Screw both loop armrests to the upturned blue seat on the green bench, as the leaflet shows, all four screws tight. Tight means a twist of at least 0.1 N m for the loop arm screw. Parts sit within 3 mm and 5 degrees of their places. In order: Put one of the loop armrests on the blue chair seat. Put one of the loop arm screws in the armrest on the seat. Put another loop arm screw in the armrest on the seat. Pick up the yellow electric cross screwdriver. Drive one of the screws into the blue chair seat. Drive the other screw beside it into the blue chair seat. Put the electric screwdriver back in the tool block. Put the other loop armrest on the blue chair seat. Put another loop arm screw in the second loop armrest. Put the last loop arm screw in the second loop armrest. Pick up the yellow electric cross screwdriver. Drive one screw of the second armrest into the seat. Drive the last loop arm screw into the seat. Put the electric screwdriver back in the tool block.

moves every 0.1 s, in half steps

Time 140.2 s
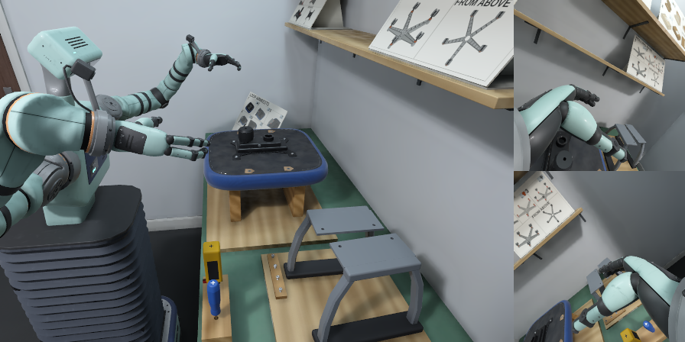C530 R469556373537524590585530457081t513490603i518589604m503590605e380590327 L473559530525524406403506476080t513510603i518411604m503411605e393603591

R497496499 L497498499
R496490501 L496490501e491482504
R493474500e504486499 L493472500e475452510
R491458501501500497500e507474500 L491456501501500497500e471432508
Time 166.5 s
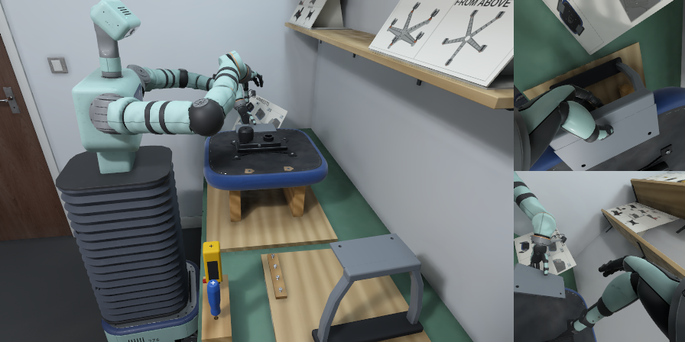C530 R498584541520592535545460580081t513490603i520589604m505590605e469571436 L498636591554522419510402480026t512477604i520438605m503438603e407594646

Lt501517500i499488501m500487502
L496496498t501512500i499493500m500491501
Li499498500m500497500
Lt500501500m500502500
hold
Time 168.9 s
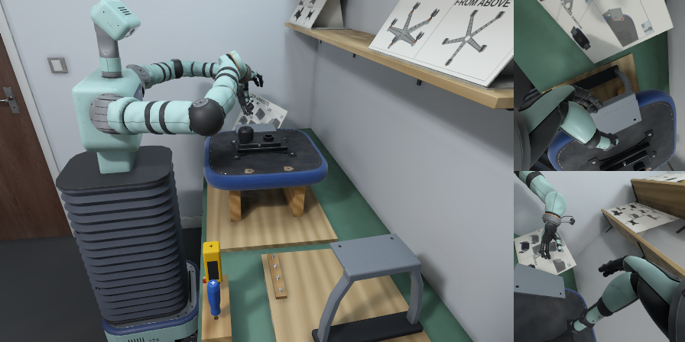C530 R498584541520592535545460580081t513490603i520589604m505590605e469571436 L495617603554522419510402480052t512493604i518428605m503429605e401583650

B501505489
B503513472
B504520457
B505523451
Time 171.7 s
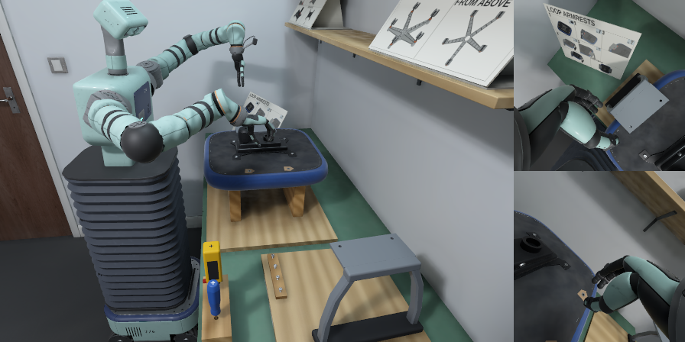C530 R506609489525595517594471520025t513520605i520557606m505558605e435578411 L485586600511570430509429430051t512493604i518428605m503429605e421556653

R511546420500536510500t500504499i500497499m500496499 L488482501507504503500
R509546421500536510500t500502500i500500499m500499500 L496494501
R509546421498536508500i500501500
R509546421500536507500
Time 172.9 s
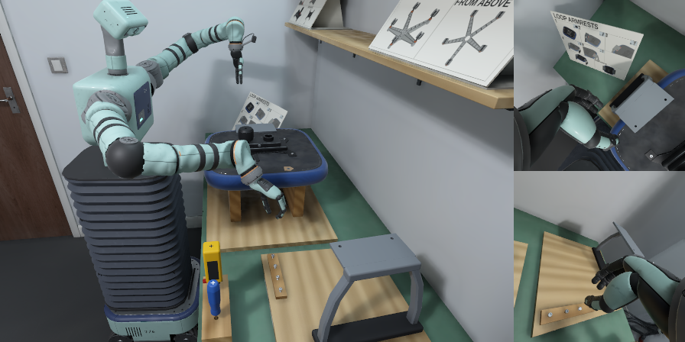C530 R514644432510599501579493439021t513523605i520557605m505556605e428585407 L483584600508573433509432427051t512493604i518428605m503429605e421554652

R510548423500536507500
R510552423500536507500
R510558423498536508500
R510564426498534508500
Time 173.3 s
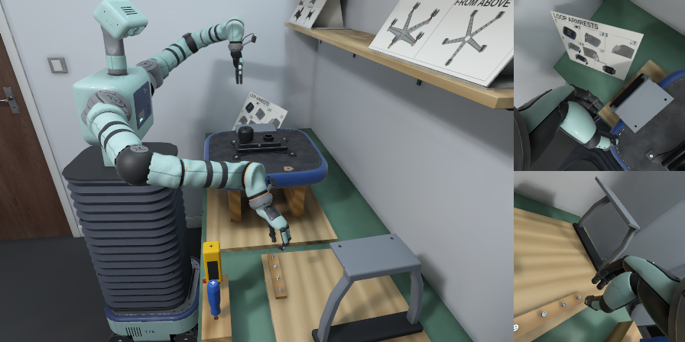C530 R516657414503600500559498420021t513523605i520557605m505556605e432592410 L483584600508573433509432427051t512493604i518428605m503429605e421554652

R508570441499526506500
R506570459499518503500
R501558480498510501500
R499542496
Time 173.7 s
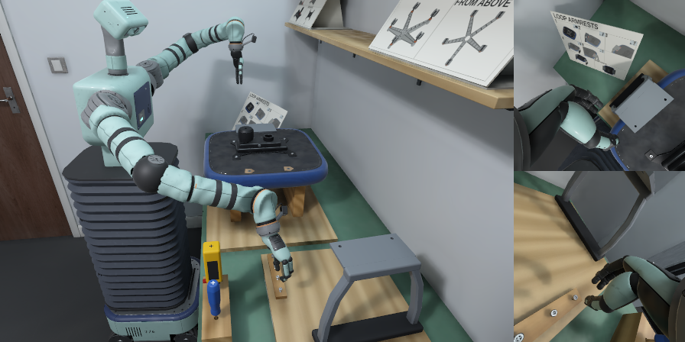C530 R518672403499600500546500411021t513523605i520557605m505556605e437601416 L483584600508573433509432427051t512493604i518428605m503429605e421554652

R498520501
hold
hold
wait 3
R499496503 L497498502
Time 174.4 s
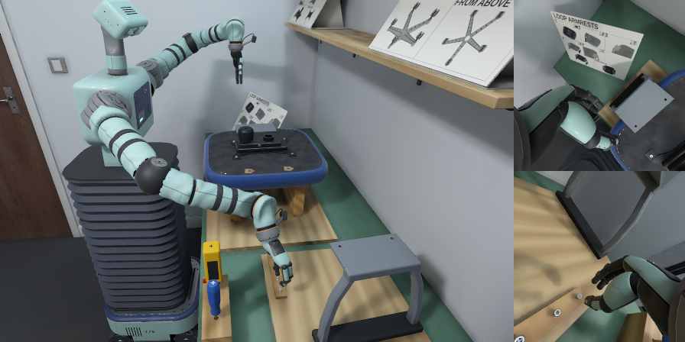C530 R518675403500600499547500411021t513523605i520557605m505556605e437603417 L483584600508573433509432427051t512493604i518428605m503429605e421554652

R499496506 L498498504
hold
hold
L497498499
hold
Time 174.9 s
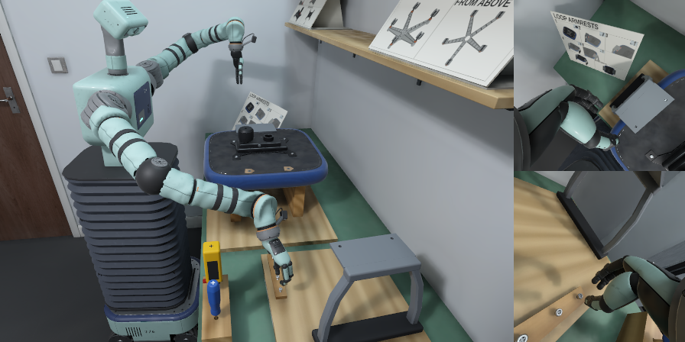C530 R518675404500600499547500412021t513523605i520557605m505556605e437603418 L483584601508573433509432427051t512493604i518428605m503429605e421554652

R497506499
R497522499502500499500
R497530499
R497524499
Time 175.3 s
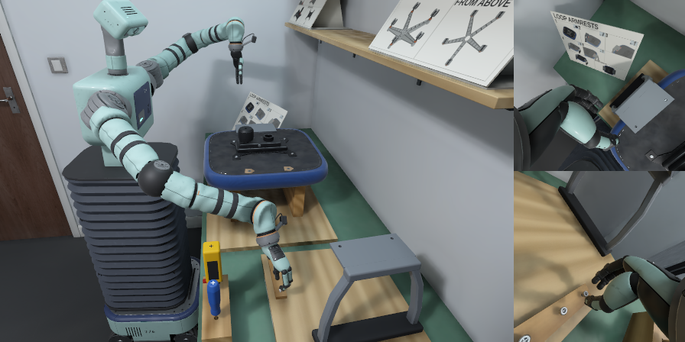C530 R518680404500600500547500412021t513523605i520557605m505556605e438606419 L483584601508573433509432427051t512493604i518428605m503429605e421554652

R497518499
R497518499e509506513
R498516501
R498510501
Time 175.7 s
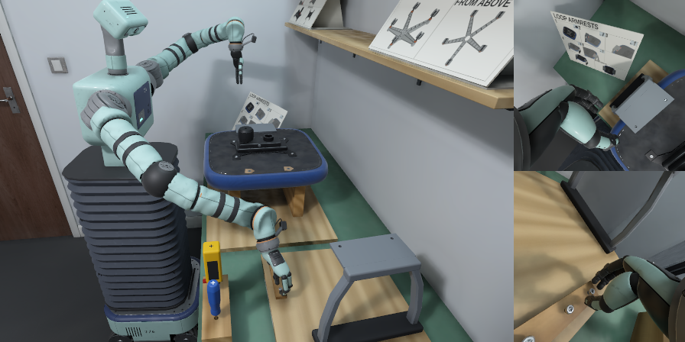C530 R518685404500600500547500412021t513523605i520557605m505556605e439607421 L483584601508573433509432427051t512493604i518428605m503429605e421554652

R497508499
R498506501
R498504501
hold
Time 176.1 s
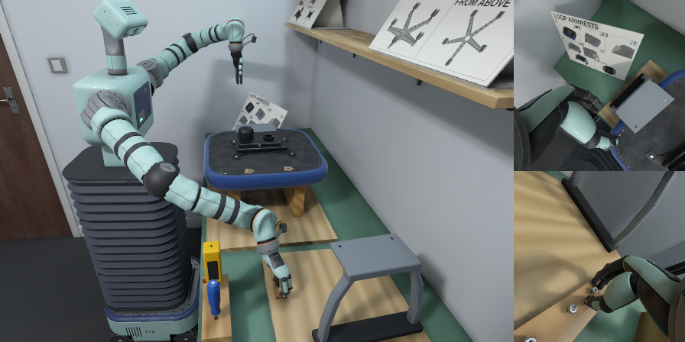C530 R518687404500600500547500412021t513523605i520557605m505556605e440609423 L483584601508573433509432427051t512493604i518428605m503429605e421554652

hold
R497500499
R497502499
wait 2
R497498499t500505500i500495500m500495500
R497494499
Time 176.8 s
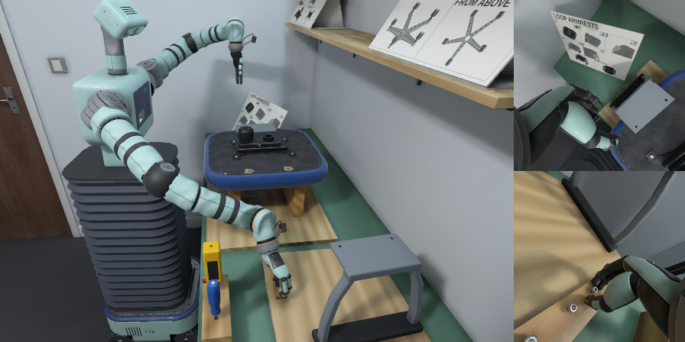C530 R518687404500600500547500412017t513524605i520555606m505554605e440609423 L483584601508573433509432427051t512493604i518428605m503429605e421554652

Rt500505500i500494500m500495500
R497494499t500503500
Rt500504499i500497499m500498499
Rt500502500i500497500m500498500
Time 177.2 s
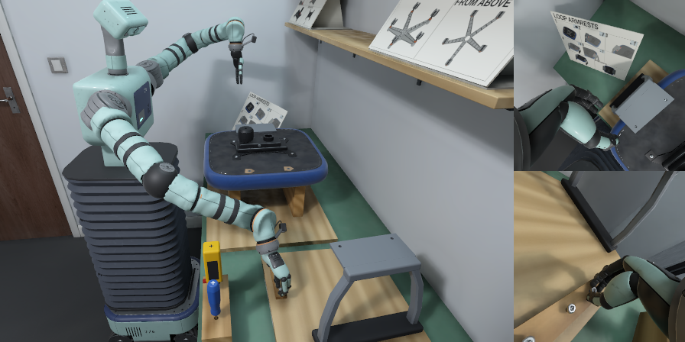C530 R518686404500600500547500412008t513529604i520549605m505550605e439608422 L483584601508573433509432427051t512493604i518428605m503429605e421554652

Rt500502499i500498499m500498499
Rt500505498i499497499m500497499
Rt500504499
Ri500499500m500499500
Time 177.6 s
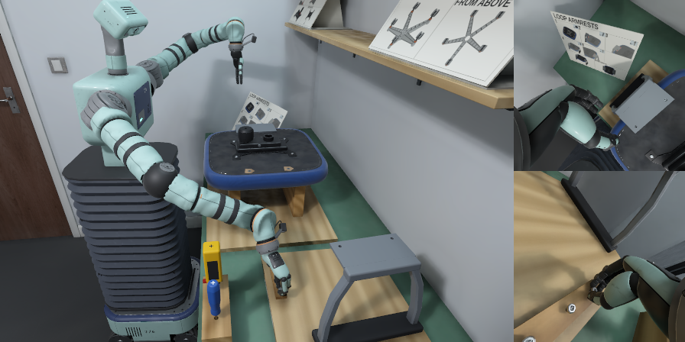C530 R518686404500600500547500412005t513531604i519548605m505548605e439608422 L483584601508573433509432427051t512493604i518428605m503429605e421554652

Rt500502500
Ri500498500
Rt500503499m500498499
R497492499
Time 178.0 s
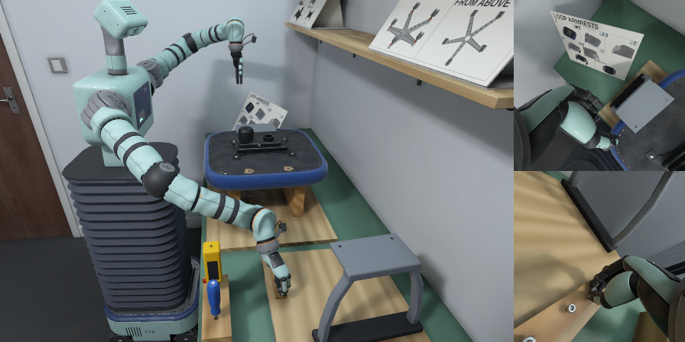C530 R518686404500600500547500412005t513531604i520548605m505549605e439608422 L483584601508573433509432427051t512493604i518428605m503429605e421554652

R497488499
R498482501i500498499
R498478501
R497476499t500504499m500498499
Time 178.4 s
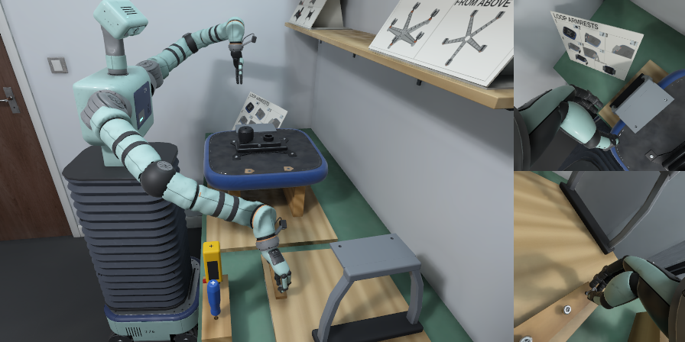C530 R518683404500600500547500411004t513531604i520548605m505548605e439607421 L483584601508573433509432427051t512493604i518428605m503429605e421554652

R498476501
R498476501
R497478499
R497486499
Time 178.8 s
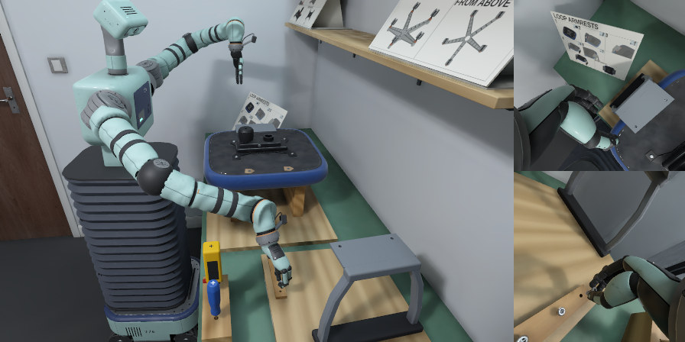C530 R518679404500600500547500411004t513531604i520548605m505548604e438604419 L483584601508573433509432427051t512493604i518428605m503429605e421554652

Rt500503500m500498500
hold
Rt501503499
R498494504
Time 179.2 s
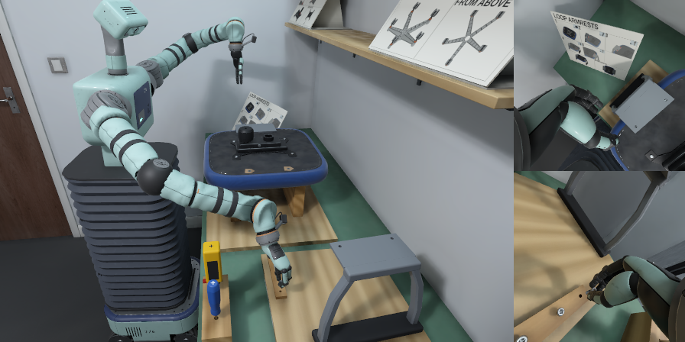C530 R518678404500600500547500412004t513531604i520548605m506548605e438604418 L483584601508573433509432427051t512493604i518428605m503429605e421554652

R498480518t501502499m500499499
R498464536t500501499i499499500
R496448554500498500500
R497436567t500503499
